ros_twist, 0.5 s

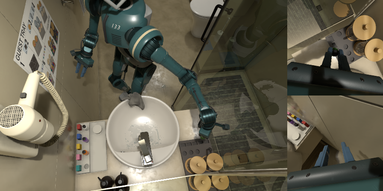R 369 -42 982, 66 14 -74, 20 -98 -1, 35. L 34 733 972, -11 36 -93, 95 30 1, 17. Base. Camera 458 641 1912, -29 -30 -91, -76 64 3

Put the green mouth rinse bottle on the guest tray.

right_twist: {linear: {x: 0.000, y: 0.000, z: 0.000}, angular: {x: 0.00, y: 0.00, z: 0.00}}
right_gripper: {position: 0.035}
left_twist: {linear: {x: -0.011, y: 0.159, z: -0.122}, angular: {x: -0.03, y: 0.02, z: 0.68}}
left_gripper: {position: 0.012}
cmd_vel: {linear: {x: 0.000, y: 0.000}, angular: {z: 0.000}}
